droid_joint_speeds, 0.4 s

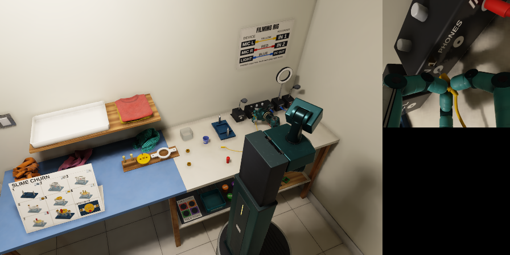R joints -60 47 48 -106 35 -74, 340 678 843, -4 71 -70, 4 -70 -71, 8, tips 0 -7 134, 13 8 136, -12 7 136. Torso joints 537. Base. Camera -690 -606 2196, 27 69 -68, 92 -38 -2

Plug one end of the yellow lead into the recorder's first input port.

[-0.01, 0.08, -0.16, 0.11, -0.03, -0.13, 1.00, 0.000, 0.000, 0.000, 0.000, 0.000, 0.000, 0.000, 0.000, 0.000, 0.000, 0.000, 0.000, -0.002]
